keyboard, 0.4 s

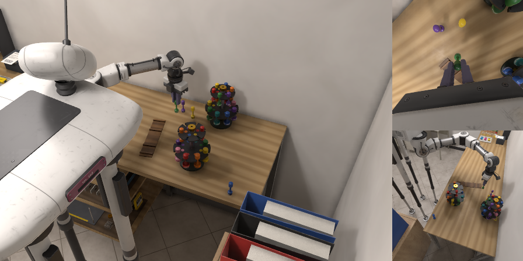R -90 1117 1414, 0 100 1, 74 1 -67, 17. Base. Camera 1256, 0 68 73, 100 0 0

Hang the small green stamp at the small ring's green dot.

> d50 r36 s90 q9 x8
